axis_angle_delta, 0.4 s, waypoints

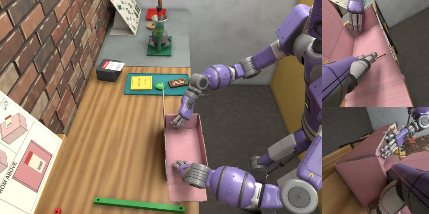R 550 -85 815, 61 2 -79, -3 100 0, 18, tips 15 31 123, 21 65 125, 4 63 126, -13 60 122. L 491 221 778, -1 8 -100, -32 95 8, 30, tips 56 -104 75, 27 -143 97, 4 -154 101, -18 -145 97. Base. Camera 566 803 1752, 4 -73 -69, -100 -5 -1

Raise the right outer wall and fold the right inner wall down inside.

right position: 0.2 -0.2 0.2; rotation: 0.86 -0.30 -0.41 1.1; gripper: 0.0; thumb: 0.3 2.8 -1.1; index: -0.1 -1.5 -0.5; middle: 0.0 -1.7 -0.7; ring: 0.0 -0.4 -0.1
left position: -0.3 0.4 -0.8; rotation: 0.86 0.50 -0.01 3.1; gripper: 1.6; index: 0.0 0.0 -0.1; middle: 0.0 1.8 1.7; ring: 0.0 0.0 0.0
base: 0.1 0.0 0.0
